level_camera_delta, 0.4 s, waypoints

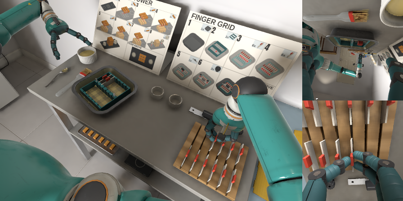R 242 540 282, 0 100 1, -86 -1 51, 3, tips 0 -11 145, 12 8 146, -12 8 147. L -318 471 655, 62 49 -62, 68 6 73, 126, tips 0 75 146, 12 -73 146, -12 -73 146. Camera 594, 3 78 63, 100 -4 0

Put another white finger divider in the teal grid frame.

R499479501500500500498t500511496i500493497m500492497 Lt500500500i500500500m500500500
